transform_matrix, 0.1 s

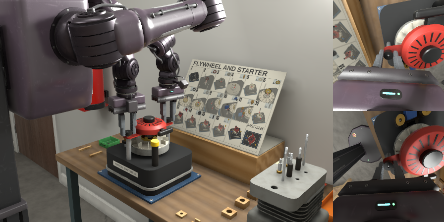R 325 -3 200, 0 0 -100, 97 -24 0, 26. L 513 -6 199, 1 0 -100, -97 24 -1, 26. Base. Camera -332 -818 598, 68 66 -30, 70 -72 0
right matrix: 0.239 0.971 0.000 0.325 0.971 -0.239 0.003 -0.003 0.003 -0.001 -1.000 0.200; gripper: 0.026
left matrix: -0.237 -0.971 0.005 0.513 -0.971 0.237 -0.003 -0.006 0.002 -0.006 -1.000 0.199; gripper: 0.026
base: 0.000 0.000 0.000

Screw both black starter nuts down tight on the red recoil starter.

right matrix: 0.434 0.901 0.000 0.325 0.901 -0.434 0.003 -0.004 0.002 -0.001 -1.000 0.199; gripper: 0.013
left matrix: -0.427 -0.904 0.002 0.511 -0.904 0.427 -0.004 -0.006 0.003 -0.004 -1.000 0.199; gripper: 0.014
